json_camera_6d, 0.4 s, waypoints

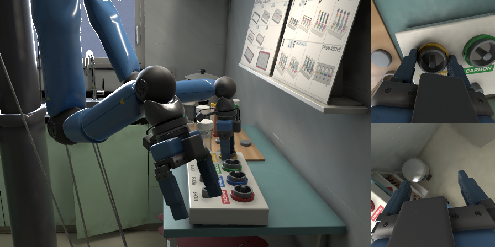R 22 140 611, 35 94 -3, -63 21 -75, 94. L 144 101 1137, 8 96 25, -32 26 -91, 61. Base. Camera 486, 2 -96 -28
{"right": {"position": [0.022, 0.140, 0.611], "rotation": [0.697, -0.279, -0.660, -0.628, 0.206, -0.751], "gripper": 0.094}, "left": {"position": [0.144, 0.101, 1.137], "rotation": [0.943, 0.007, -0.333, -0.323, 0.262, -0.909], "gripper": 0.061}, "base": [0.000, 0.000, 0.000]}

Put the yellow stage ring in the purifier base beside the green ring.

{"right": {"position": [0.022, 0.141, 0.611], "rotation": [0.697, -0.279, -0.660, -0.628, 0.206, -0.751], "gripper": 0.094}, "left": {"position": [0.143, 0.102, 1.137], "rotation": [0.938, -0.002, -0.345, -0.333, 0.262, -0.906], "gripper": 0.076}, "base": [0.000, -0.001, 0.000]}
